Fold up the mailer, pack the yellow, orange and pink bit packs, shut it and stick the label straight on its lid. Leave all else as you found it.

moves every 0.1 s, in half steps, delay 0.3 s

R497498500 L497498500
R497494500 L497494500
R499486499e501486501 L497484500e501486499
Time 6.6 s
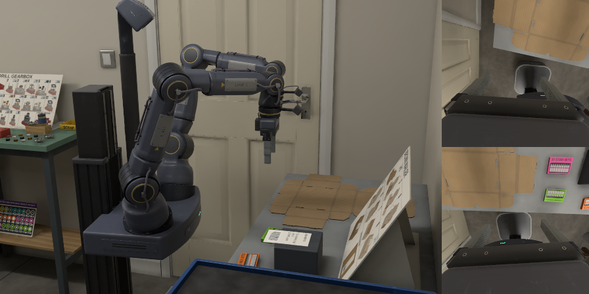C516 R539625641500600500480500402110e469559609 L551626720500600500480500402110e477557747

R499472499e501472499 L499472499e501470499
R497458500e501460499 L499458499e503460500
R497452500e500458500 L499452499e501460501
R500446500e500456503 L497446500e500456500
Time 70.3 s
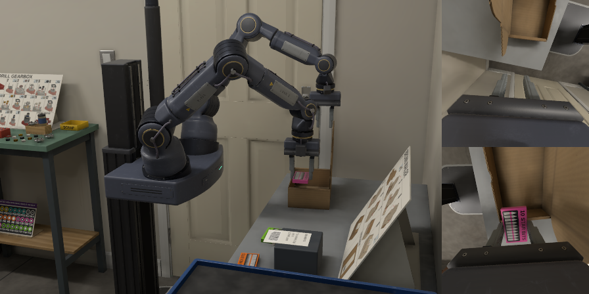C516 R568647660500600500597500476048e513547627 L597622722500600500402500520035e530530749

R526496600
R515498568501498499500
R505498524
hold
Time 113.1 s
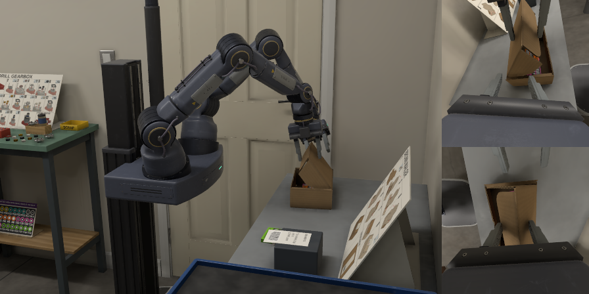C516 R578640683517598496596482479057e513543646 L595646708503561421407531521043e549549732

R494512500 L541542481509498525500
R493512499 L521538470504498510500
R492512500 L502530460
R493512499 L489524456
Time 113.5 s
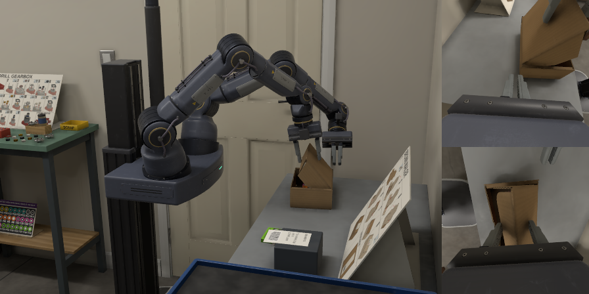C516 R578642683517598496596482479057e513543646 L609656707484567427402501522000e559568729

R494512500 L481516459
R492516500 L477510461
R487522502 L475504465
R484526502 L477500472
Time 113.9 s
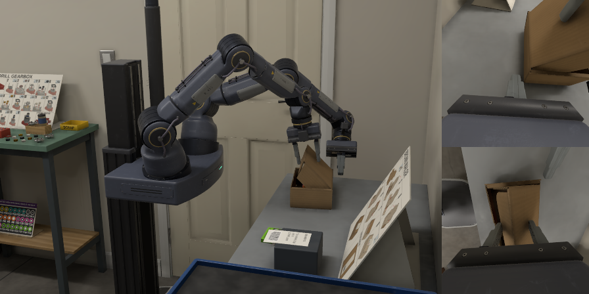C516 R577643683518598496596482479057e513543646 L607662698484567427402500522000e560571724

R482526502 L486498486
R480524503
R480524503
R477522503500500503518
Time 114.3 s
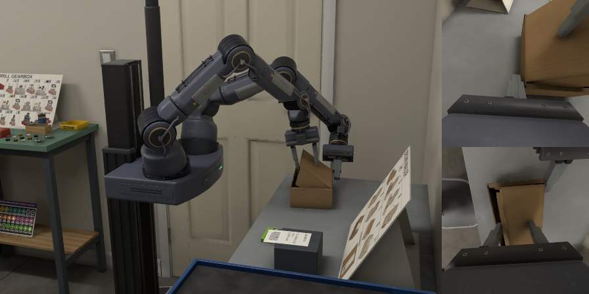C516 R575647683518598496596482479057e514543647 L604662692484567427402500521000e558569721

R469516506500500506500
R466510506502500510500
R476512505506500520500
R486520503506500525500
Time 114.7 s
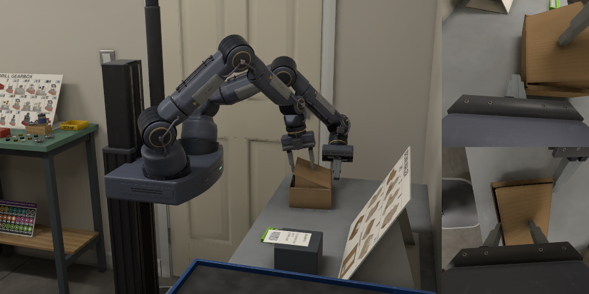C516 R571651684517598496596483479063e514543648 L604662693484567427402500521000e558569721

R493524502505500518500 L499500499
R494524500
R497522500
R497518500
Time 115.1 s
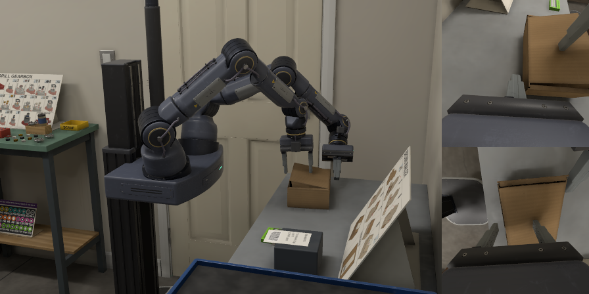C516 R568654685504600499598496479075e517548646 L604662693484567427402500521000e558569721

hold
R497510500500500503500
hold
hold
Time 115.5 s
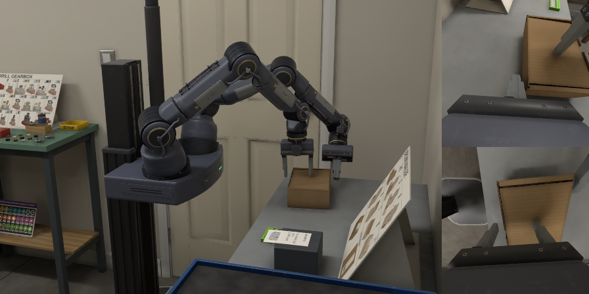C516 R568656685504600499598495479075e518549646 L603662692484567427402500521000e558569721

hold
R496466499 L509464511
R494430500 L519430521503500500500
R496438501 L519418524515500495500
R496476501 L510428518527500492500
R499496499 L506438511534500491500
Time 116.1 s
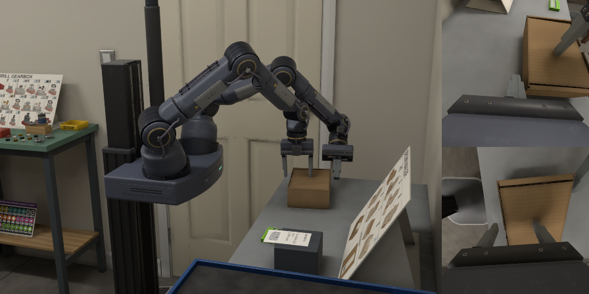C516 R568652684504600499598496479075e516546645 L605658694484567428402500521000e557565722

L503448508535500492500
L499466504525500494500
L497486500
hold
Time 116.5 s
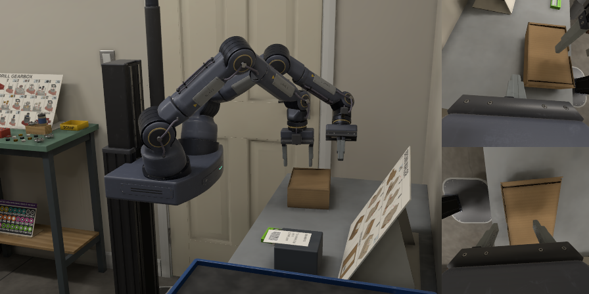C516 R568646685503600499598497479075e515545644 L608643698488581443402501521000e548554716

L500500500500500500500
hold
hold
hold
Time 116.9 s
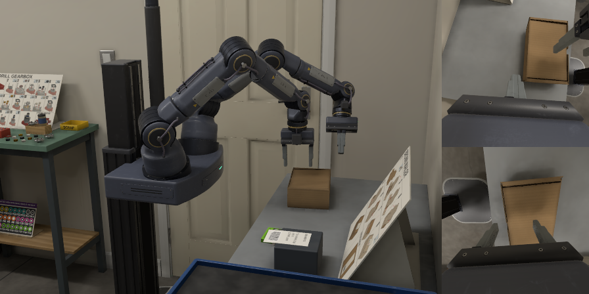C516 R568646685503600499598497479075e515545644 L608640698490585449402501521000e546553714

hold
L496498499
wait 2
L499498499
hold
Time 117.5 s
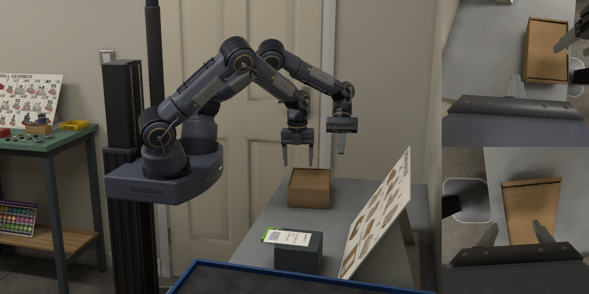C516 R568646685503600499598497479075e515545644 L608640698490585449402501521000e546553714

hold
B496500500
B483499500
B470498499
B464497499
B471497499
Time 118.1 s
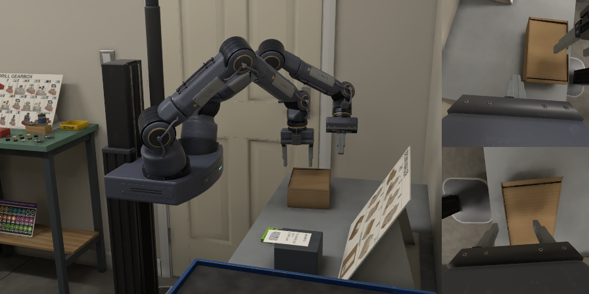C516 R566647685503600499598497479075e512545645 L606641699489585449402500521000e544553715

B485499500
hold
hold
hold
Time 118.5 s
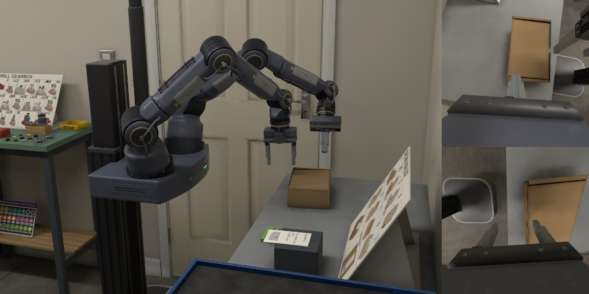C516 R553646688504600499598496479075e500545648 L593640701490585449402501521000e532553717

hold
hold
hold
hold
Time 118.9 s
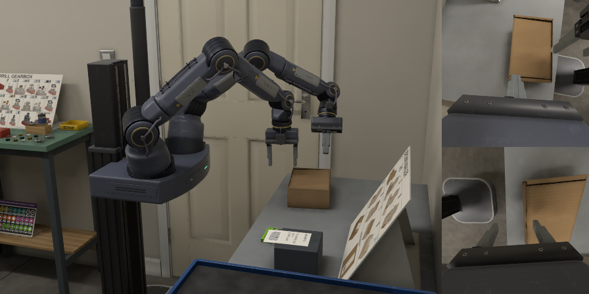C516 R554646688503600499598497479075e501545648 L594640701489585449402501521000e533553717

R519492454505502489500 L485488461520500494500
R541486409510502479460 L472478420539500491500
R547482379511504474460 L464470393549500486500
R540484383511504474460 L467472402549498486500
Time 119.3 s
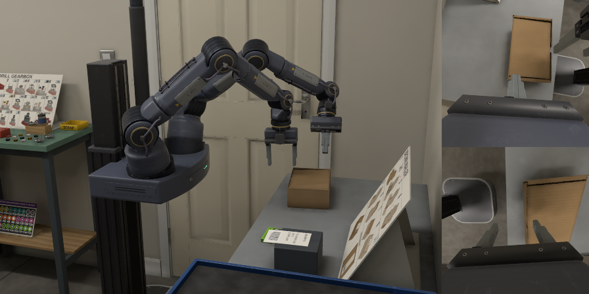C516 R556646686506600500597495478075e500544645 L594640699490588453402501521000e530552714

R535484383508502474460 L469470406548500488500
R525486385505502474473 L470472416544500489500
R516486382504504473500 L481482448527500492500
R508486380502504472500 L491492480
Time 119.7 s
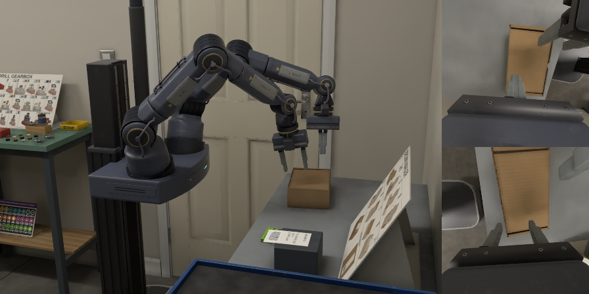C516 R565643660524597508594478475043e493541628 L587634677499599488402502521000e512553691

R499488383498502473500
R491490380498504473500
R481492382495504473500 L499500504500500500500
R471494383494504472500
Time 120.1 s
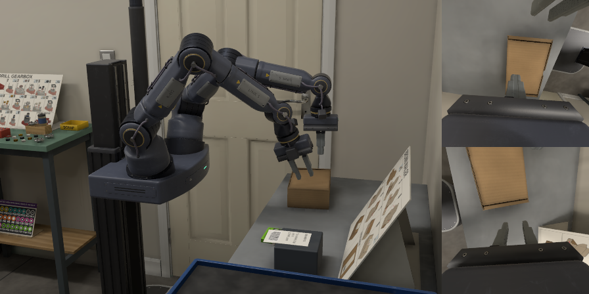C516 R568640634543590509588460473030e482539614 L585632670502600500402502521000e508557685

R461496385492504473500
R453498391491504475500 L499498501
R444500396488504475500
R434502398487506473500
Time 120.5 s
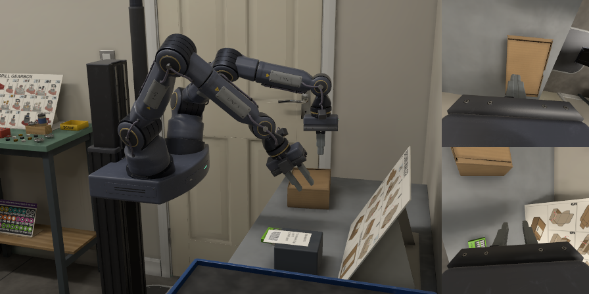C516 R562639608561579504577443472030e469540602 L585632670502600500402502521000e508557685

R426504404484506473500
R421504410483508475500
R414504417481508476500
R407502424481508476500
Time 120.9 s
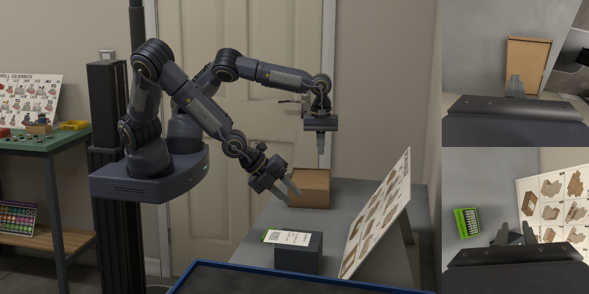C516 R549640585575566495563426476030e454541593 L585632670502600500402502521000e508557685

R403502431480508478500
R407500441478510479500
R440500464486506486500
R476498488
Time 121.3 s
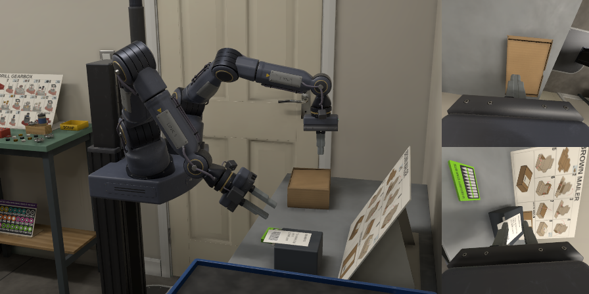C516 R529641568584551482548414484030e444542590 L585632670502600500402502521000e508557685

R497498500499502499500
hold
hold
hold
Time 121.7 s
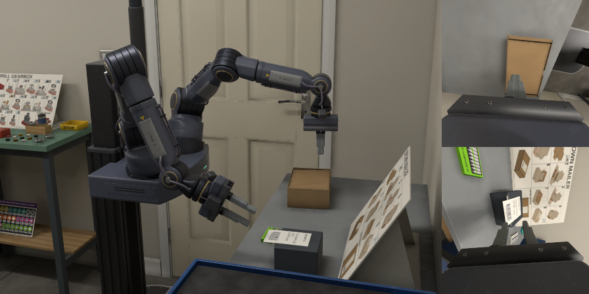C516 R522641563587544476542410488030e441544588 L585632670502600500402502521000e508557685

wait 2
R501496501 L500498506
hold
L500498506
R499498504
hold
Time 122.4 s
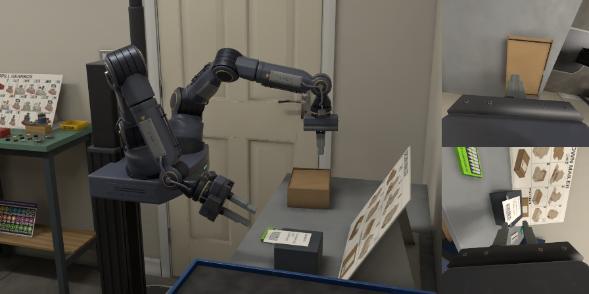C516 R522641563587544476542410488030e441544588 L585632671502600500402502522000e508557686

R500502503500500497500
R510520501495500485500e506548462
R521540501491500472500e516590435
R527546498490502468500e519606432
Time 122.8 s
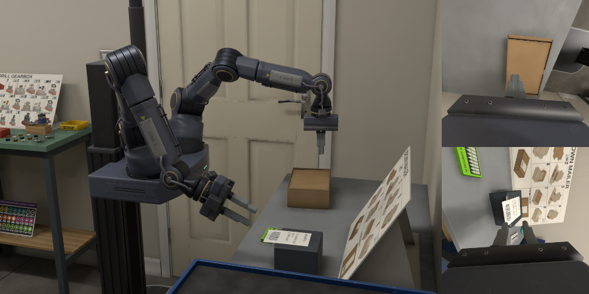C516 R522641563587544476542410488030e442544589 L585632671502600500402502522000e508557686

R528538497491502472500e520600447
R531530497494502480500
R532520495497500489500
R527510495497500494500
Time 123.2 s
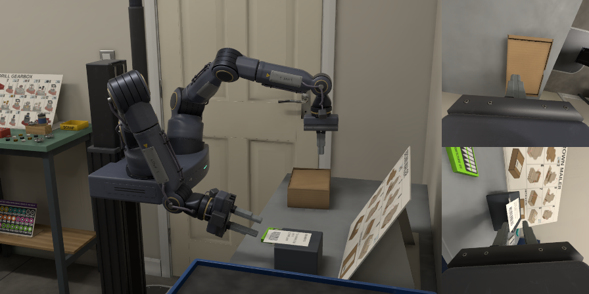C516 R528650563594523473522403494030e445564575 L585632671502600500402502521000e508557686

R517502497
hold
hold
R499498501
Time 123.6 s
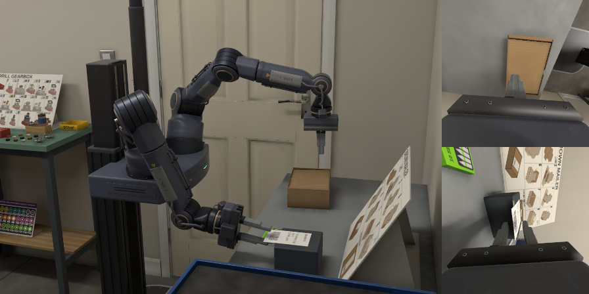C516 R533654561595517472516401496030e449571573 L585632671502600500402502521000e508557686

R499498501500500500470
hold
hold
hold
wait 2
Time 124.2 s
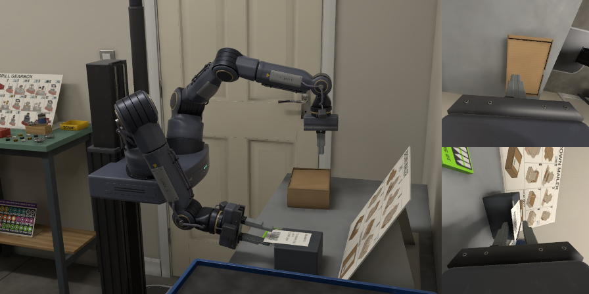C516 R534654561595517472516401495026e449571573 L585632671502600500402502521000e508557686

hold
hold
R493480504501500504500
R489456509502500507500
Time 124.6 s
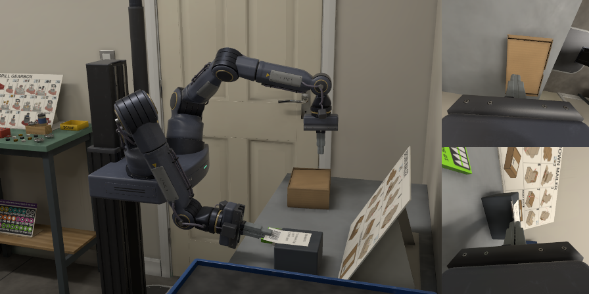C516 R534653561595516472516401496000e449571573 L585632671502600500402502522000e508557686

R491442524503500511500
R501444542503500514500
R513454568503498514500
R524466587504498513500
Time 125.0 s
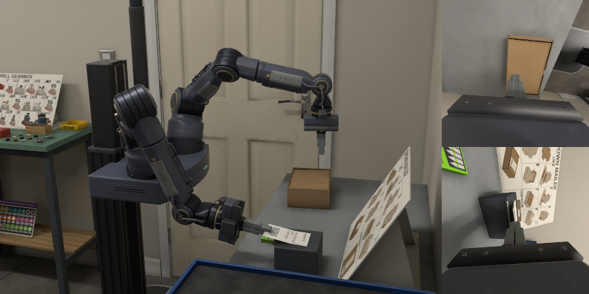C516 R532647562594520472519402495000e447561577 L585632671502600500402502521000e508557686

R533474601503498511500
R537476611503498511500
R537478614503498511500e546474536
R537480614503496511500
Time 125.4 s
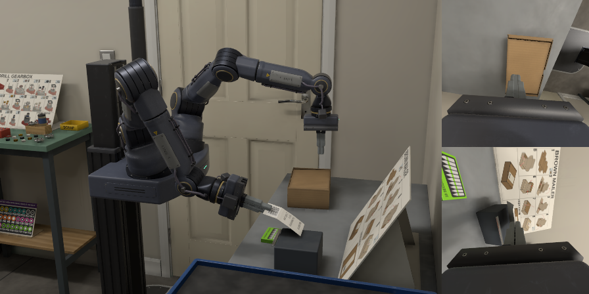C516 R536639577592530474529405492000e452549586 L585632671502600500402502521000e508557686

R536482612503496511500
R537482614503498511500
R537488614e569492544
R537494614501498504500e576510540
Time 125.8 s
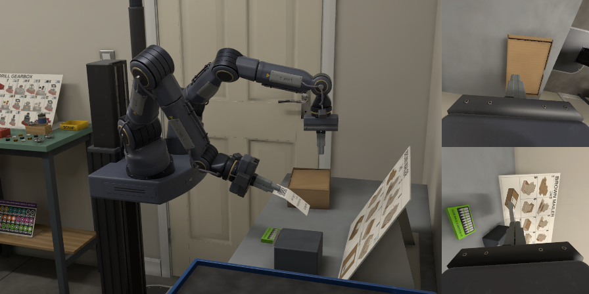C516 R544634602589538477537408491000e462543595 L585632671502600500402502521000e508557686

R537502614500498500500e588522541
R539506615499498496500e596532548
R540508614498498493500e596540556
R540508614498498493500e589542563
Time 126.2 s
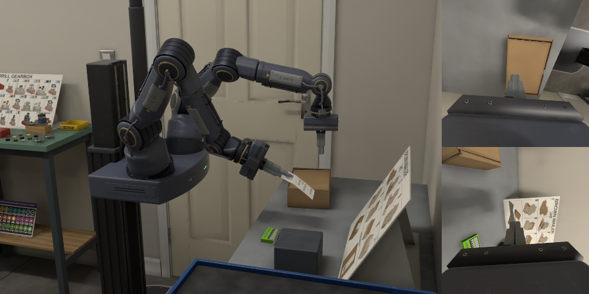C516 R553632626588542479541409490000e479543604 L585631671502600500402502521000e508557685

R539510615498498493500e583542569
R539510615500498494500e575542578
R537508611500498494500e564540581
R534508603498498493500e552538575
